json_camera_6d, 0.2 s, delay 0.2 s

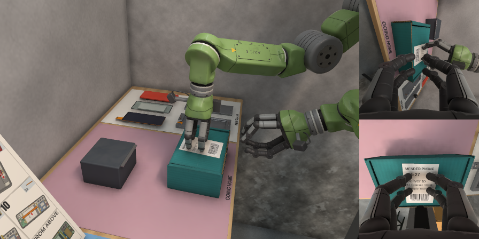R 49 61 795, -4 87 50, 24 -47 85, 28, tips 19 -22 147, 18 22 147, -18 24 147, -18 -24 147. L 178 55 733, -85 30 43, -45 -83 -33, 15, tips 18 16 146, 18 -16 147, -18 -16 146, -18 16 147. Base. Camera 1342, 3 -87 -50
{"right": {"position": [0.049, 0.061, 0.795], "rotation": [-0.969, -0.155, 0.193, 0.245, -0.474, 0.846], "gripper": 0.028, "thumb": [0.019, -0.022, 0.147], "index": [0.018, 0.022, 0.147], "middle": [-0.018, 0.024, 0.147], "ring": [-0.018, -0.024, 0.147]}, "left": {"position": [0.178, 0.055, 0.733], "rotation": [-0.254, 0.476, -0.842, -0.454, -0.827, -0.331], "gripper": 0.015, "thumb": [0.018, 0.016, 0.146], "index": [0.018, -0.016, 0.147], "middle": [-0.018, -0.016, 0.146], "ring": [-0.018, 0.016, 0.147]}, "base": [0.000, 0.000, 0.000]}

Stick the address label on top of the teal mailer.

{"right": {"position": [0.085, 0.070, 0.791], "rotation": [-0.969, -0.144, 0.201, 0.246, -0.473, 0.846], "gripper": 0.033, "thumb": [0.018, -0.022, 0.147], "index": [0.018, 0.025, 0.148], "middle": [-0.018, 0.024, 0.147], "ring": [-0.018, -0.024, 0.147]}, "left": {"position": [0.181, 0.055, 0.731], "rotation": [-0.252, 0.474, -0.844, -0.453, -0.828, -0.330], "gripper": 0.016, "thumb": [0.018, 0.015, 0.146], "index": [0.018, -0.016, 0.147], "middle": [-0.018, -0.016, 0.146], "ring": [-0.018, 0.016, 0.147]}, "base": [0.000, 0.000, 0.000]}
